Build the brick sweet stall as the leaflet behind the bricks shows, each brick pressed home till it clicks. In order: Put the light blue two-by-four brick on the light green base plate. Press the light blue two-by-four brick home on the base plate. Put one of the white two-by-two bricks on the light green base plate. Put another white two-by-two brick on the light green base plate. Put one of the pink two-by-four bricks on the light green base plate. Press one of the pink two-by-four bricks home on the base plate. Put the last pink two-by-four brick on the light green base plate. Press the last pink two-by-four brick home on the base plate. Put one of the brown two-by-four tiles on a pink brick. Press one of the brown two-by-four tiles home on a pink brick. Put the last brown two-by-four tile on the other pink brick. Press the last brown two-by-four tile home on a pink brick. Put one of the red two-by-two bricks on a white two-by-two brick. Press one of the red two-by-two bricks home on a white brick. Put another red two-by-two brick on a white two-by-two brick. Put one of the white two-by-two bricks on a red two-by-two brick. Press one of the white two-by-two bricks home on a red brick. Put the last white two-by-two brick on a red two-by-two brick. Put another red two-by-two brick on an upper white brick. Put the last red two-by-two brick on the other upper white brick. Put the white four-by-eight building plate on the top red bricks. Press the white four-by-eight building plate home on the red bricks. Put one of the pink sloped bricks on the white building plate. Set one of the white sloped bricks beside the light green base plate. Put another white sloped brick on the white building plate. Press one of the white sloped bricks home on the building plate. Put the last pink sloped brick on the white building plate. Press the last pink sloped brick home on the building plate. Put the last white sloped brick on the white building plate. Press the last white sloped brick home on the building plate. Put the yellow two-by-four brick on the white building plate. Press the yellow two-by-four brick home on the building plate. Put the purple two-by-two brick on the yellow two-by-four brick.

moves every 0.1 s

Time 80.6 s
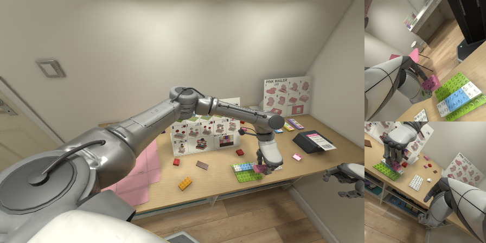C542 R640623300500600500485500599022t514524634i516577636m507547580r490543571e645548191 L589637325519598502486500599013t515470634i519429635m507452568r489454560e495563351 E529541

L499529500t511472490
L498522500t511472490
L498512499t511472490
Lt511472490
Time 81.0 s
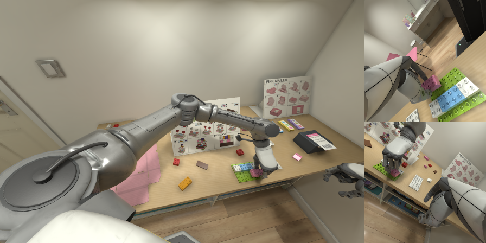C542 R640623300500600500485500599022t514524634i516577636m507547580r490543571e645548191 L589645325520598503486500599013t515470634i519429635m507452568r489454560e496569349 E529541

L499499500t512472490
Lt512472490
Lt512472490
Lt512472490
L498498499t512472490
L498498500t512472490
